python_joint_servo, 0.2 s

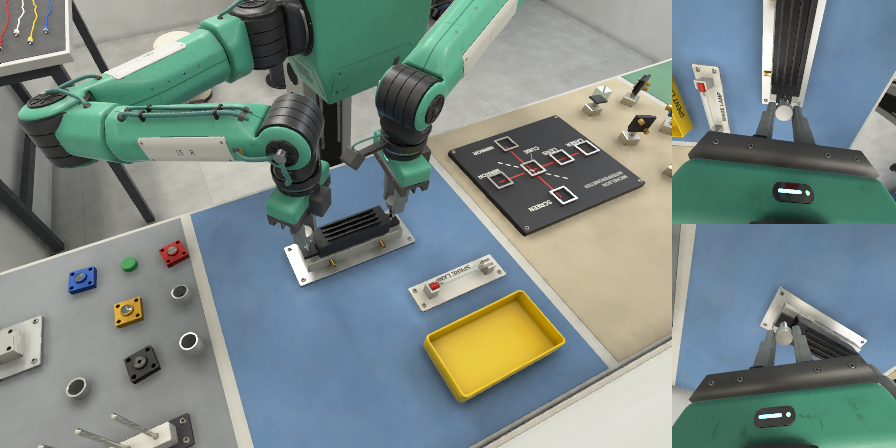R joints 94 75 -82 119 97 -100 -166, 470 -391 95, -1 1 -100, -51 86 1, 25. L joints 122 -17 -116 74 -48 70 153, 499 -224 95, 0 1 -100, -97 23 0, 25. Torso joints 523. Base. Camera 823 -555 606, -52 33 -79, 55 83 -1
right.servo_j([1.639, 1.305, -1.435, 2.072, 1.692, -1.738, -2.896])
right.gripper.move(0.025)
left.servo_j([2.128, -0.300, -2.021, 1.290, -0.841, 1.217, 2.663])
left.gripper.move(0.025)
torso.move(0.523)
base.move(0.000, 0.000, 0.000)

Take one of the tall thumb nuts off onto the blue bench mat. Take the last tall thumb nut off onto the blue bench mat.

right.servo_j([1.653, 1.359, -1.411, 2.064, 1.711, -1.770, -2.665])
right.gripper.move(0.021)
left.servo_j([2.125, -0.229, -1.971, 1.358, -0.896, 1.247, 2.407])
left.gripper.move(0.021)
